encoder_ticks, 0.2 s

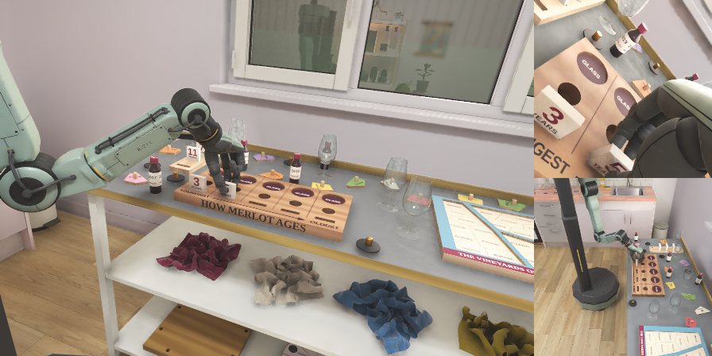R joints 68 6 116 20 -86 -46, 340 -438 63, -4 -22 -98, 93 -35 4, 24, tips 19 34 148, 31 78 150, 8 77 150, -13 48 78. Torso joints 585. Base. Camera -503 -514 436, 92 -3 -38, 0 -100 8
2821,2117,3366,2279,1074,1524,24,19,34,148,31,78,150,8,77,150,-13,48,78,585,0,0,2048

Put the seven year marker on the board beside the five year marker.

2822,2134,3390,2281,1034,1540,33,19,30,149,31,82,150,8,82,150,-13,49,79,585,0,0,2048
